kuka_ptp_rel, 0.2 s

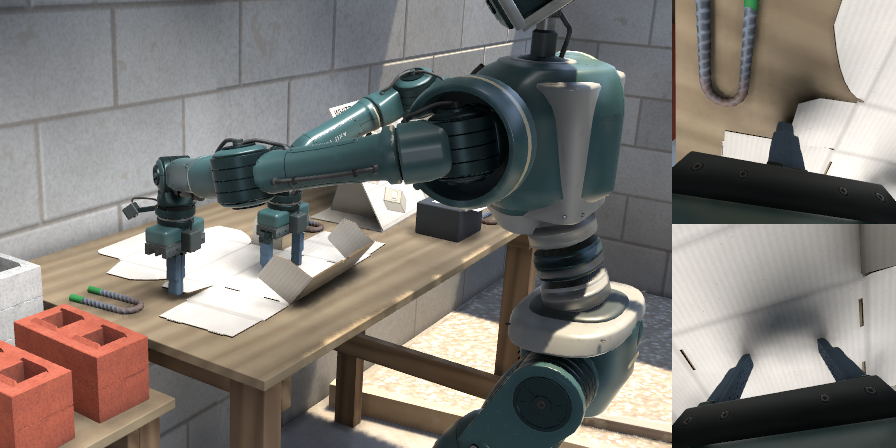R joints 87 7 -115 68 -83 66 -120, 511 -19 795, 1 0 -100, 0 -100 0, 90. L joints 76 25 -91 57 -97 78 -144, 585 205 802, 0 1 -100, 6 -100 -1, 0. Torso joints 371. Base. Camera -424 1324 1398, 50 -82 -30, -85 -53 4

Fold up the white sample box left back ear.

R: GRIP(90.2)
L: PTP_REL {A1 1.21, A2 0.25, A3 0.28, A4 1.29, A5 0.32, A6 1.36, A7 0.89}
